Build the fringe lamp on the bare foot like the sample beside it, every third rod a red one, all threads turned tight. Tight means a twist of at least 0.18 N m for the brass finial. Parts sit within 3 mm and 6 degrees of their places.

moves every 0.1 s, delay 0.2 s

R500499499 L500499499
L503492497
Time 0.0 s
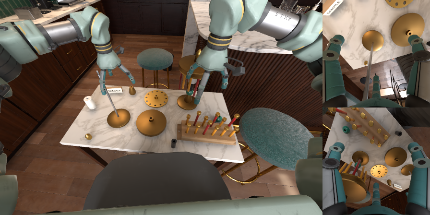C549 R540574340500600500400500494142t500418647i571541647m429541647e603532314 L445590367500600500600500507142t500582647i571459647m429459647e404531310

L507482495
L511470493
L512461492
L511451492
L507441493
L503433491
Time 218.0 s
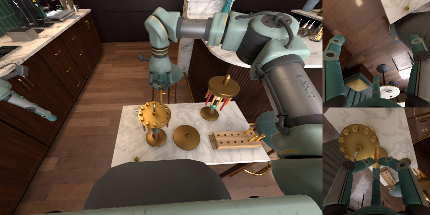C549 R499590359500600500584500554014t500486646i513508646m487507645e562528327 L396574302500600500600500507142t500582647i571459647m429459647e358534246

R504499499
hold
R503498498
hold
hold
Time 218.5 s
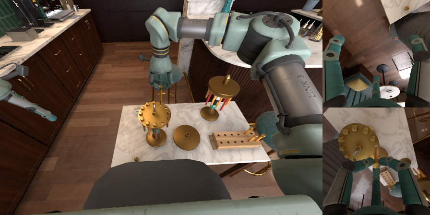C549 R500590359500600500584500554014t500486646i513508646m487507645e563528327 L396574302500600500600500507142t500582647i571459647m429459647e358534246

hold
R501499499
R501500499
R501502499
R500504499
R500506499
R500506499
R501506499
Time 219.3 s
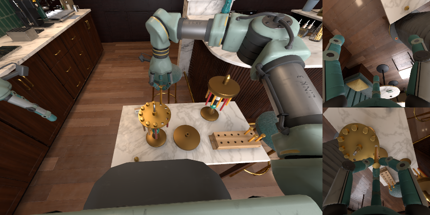C549 R499591359500600500584500554014t500486646i513508646m487507645e562529327 L396574302500600500600500507142t500582647i571459647m429459647e358534246

R501505498
R502505498
R502504498
hold
R501500499
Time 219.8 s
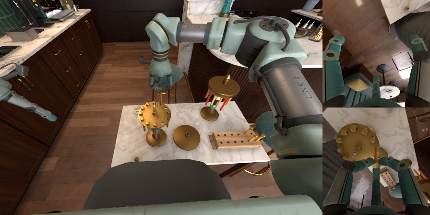C549 R499594359500600500584500554014t500486646i513508646m487507645e563530328 L396574302500600500600500507142t500582647i571459647m429459647e358534246

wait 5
R501498498
hold
hold
R501509498
R501522498
R501538498
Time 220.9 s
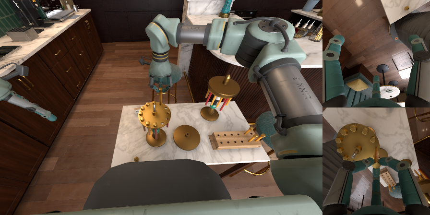C549 R499594359500600500584500554014t500486646i513508646m487507645e562531328 L396574302500600500600500507142t500582647i571459647m429459647e358534246

R501548499
R501550499
R501547499
R501537498
R501526498t500509496i489493495m510494495
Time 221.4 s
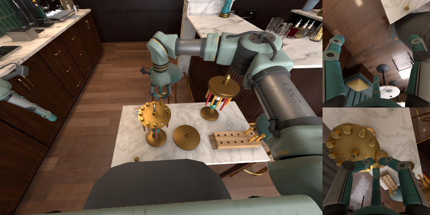C549 R499609359500600500584500554014t500486646i513508646m487507645e562541329 L396574302500600500600500507142t500582647i571459647m429459647e358534246

R501514498501500500500t500503499i496498499m504498499
R501507498t500499500i501500500m499500500
Rt500498500i502501500m498501500
Rt500497499i503501499m497501499
Rt500497499i502501499m498501499
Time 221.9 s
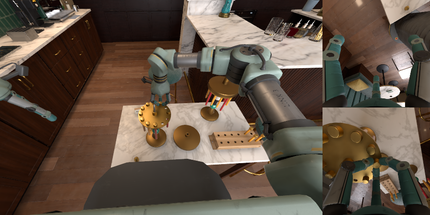C549 R499618359501600500584499554017t500484646i514509646m486508646e562546330 L396574302500600500600500507142t500582647i571459647m429459647e358534246

Rt500498500
Rt500497501i502501501m498501501
Ri502501501m498502501
R502497499t500498501i502501501
R502486499m499501501
R503471499t500499500
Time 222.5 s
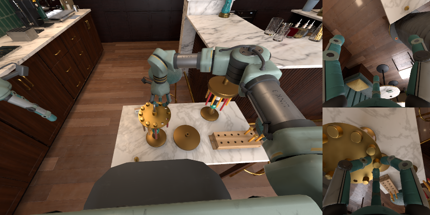C549 R499618359501600500584499554025t500479646i518510646m482510646e562546330 L396574302500600500600500507142t500582647i571459647m429459647e358534246

R510454498
R520446497t500499500i501501500m499500500
R538455494500499500500
R554473493500498500500
R565495491i501500500
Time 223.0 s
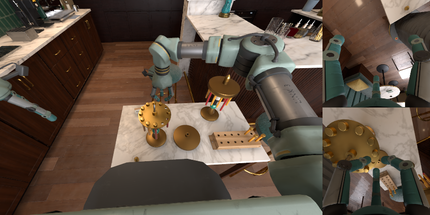C549 R504604359501600501584499555028t500478646i519511647m481511647e567536328 L397574302500600500600500507142t500582647i571459647m429459647e359534246

R570511491499497500500
R570520491
R570524491499497500500
R569526491500498500500
R570526491500497500500
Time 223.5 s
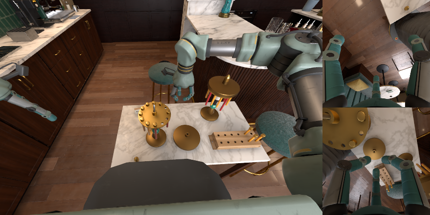C549 R529606356500600500582500557029t500478646i520511647m481511647e590536322 L396574302500600500600500507142t500582647i571459647m429459647e358534246

R570526491
R570526491500497500500
R570526491
R570526491500498500500
R570526491500498500500
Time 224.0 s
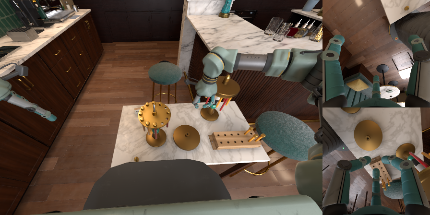C549 R555617354500600500580500560029t500478646i520511647m481511647e610542311 L396574302500600500600500507142t500582647i571459647m429459647e358534246

R570525491500497500500
R570525491
R570525491500497500500
R570526491
R569526491500497500500
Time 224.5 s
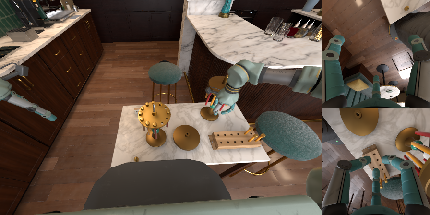C549 R582627351500600500578500563029t500478646i520511647m481511647e625547298 L396574302500600500600500507142t500582647i571459647m429459647e358534246

R569526491
R569526491500497499500
R569525491
R569525491501497499500
R569525491
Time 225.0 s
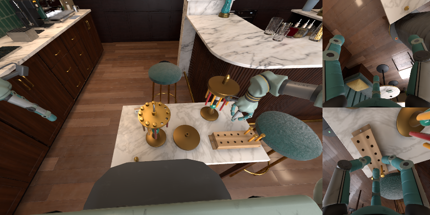C549 R609638348500600500576500565029t500478646i520511647m481511647e632552287 L396574302500600500600500507142t500582647i571459647m429459647e358534246

R567524491501498500500
R558521492500498500500
R547516494
R530510496
hold
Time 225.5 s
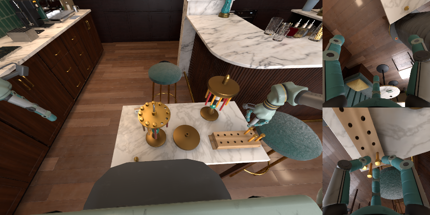C549 R633647346500600500574500567029t500478646i520511647m481511647e635557282 L396574302500600500600500507142t500582647i571459647m429459647e357534246

hold
hold
hold
hold
hold
R499498499
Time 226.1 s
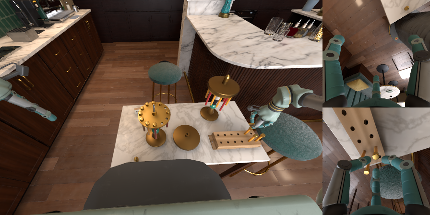C549 R637649345500600500574500568029t500478646i520511647m481511647e635558282 L396574302500600500600500507142t500582647i571459647m429459647e358534246

R498498499
hold
R498499499
R499499499
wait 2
R500507499
R500516499t500504500i496498500m504498500
R499523499t500505500
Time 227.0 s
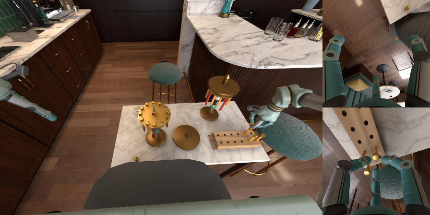C549 R637649345500600500574500568029t500478646i520511647m481511647e635558282 L396574302500600500600500507142t500582647i571459647m429459647e358534246

R499524499t500505500i496498500m504498500
R499518499t500505500i496497500m505498500
Rt500505500i496497500m504498500
Rt500505500i495497500m505497500
R500500498t500502499i496498498m504498498
